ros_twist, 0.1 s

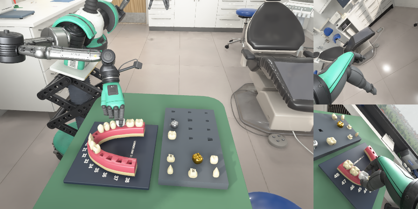R 375 -540 80, 0 0 -100, 33 -94 0, 13, tips 15 27 124, 15 66 125, 6 45 63, -10 42 56, -22 42 51. L 408 435 278, 0 0 -100, -100 0 0, 96, tips 15 12 123, 21 -106 124, 4 -106 125, -13 -107 122, -28 -104 102. Base. Camera 584 -1186 584, -10 83 -55, 99 11 -1

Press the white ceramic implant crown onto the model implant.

right_twist: {linear: {x: 0.000, y: 0.000, z: 0.000}, angular: {x: 0.00, y: 0.00, z: 0.00}}
right_gripper: {position: 0.000}
right_thumb: {thumb_x: 0.000, thumb_y: 0.000, thumb_z: 0.000}
right_index: {index_x: 0.000, index_y: 0.000, index_z: 0.000}
right_middle: {middle_x: 0.000, middle_y: 0.000, middle_z: 0.000}
right_ring: {ring_x: 0.000, ring_y: 0.000, ring_z: 0.000}
right_little: {little_x: 0.000, little_y: 0.000, little_z: 0.000}
left_twist: {linear: {x: 0.000, y: 0.000, z: 0.000}, angular: {x: 0.00, y: 0.00, z: 0.00}}
left_gripper: {position: 0.096}
left_thumb: {thumb_x: 0.000, thumb_y: 0.000, thumb_z: 0.000}
left_index: {index_x: 0.000, index_y: 0.000, index_z: 0.000}
left_middle: {middle_x: 0.000, middle_y: 0.000, middle_z: 0.000}
left_ring: {ring_x: 0.000, ring_y: 0.000, ring_z: 0.000}
left_little: {little_x: 0.000, little_y: 0.000, little_z: 0.000}
cmd_vel: {linear: {x: 0.000, y: 0.000}, angular: {z: 0.00}}
